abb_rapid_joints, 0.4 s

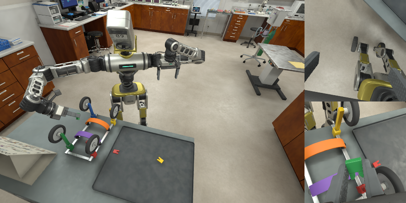R joints 96 71 -92 84 -45 96 52, 407 -319 284, -20 65 -73, 62 66 42, 23. L joints 117 65 -73 128 -53 113 -107, 267 240 388, 0 0 -100, 0 -100 0, 110. Torso joints 478. Base. Camera 1003 -51 883, -71 19 -67, 22 97 5
T_ROB_R: MoveAbsJ [96.2,71.4,-91.6,84.0,-45.4,96.2,51.8], vmax, fine, tool0;
T_ROB_R: g_MoveTo 23.1;
T_ROB_L: MoveAbsJ [116.6,64.9,-72.6,128.1,-53.0,113.3,-107.0], vmax, fine, tool0;
T_ROB_L: g_MoveTo 110.0;
Set_torso [478.2];
Set_base [0.0,0.0,0.0];

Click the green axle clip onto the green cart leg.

T_ROB_R: MoveAbsJ [93.4,80.6,-91.3,77.6,-34.0,93.8,68.6], vmax, fine, tool0;
T_ROB_R: g_MoveTo 0.0;
T_ROB_L: MoveAbsJ [116.6,64.9,-72.7,128.1,-53.0,113.3,-107.0], vmax, fine, tool0;
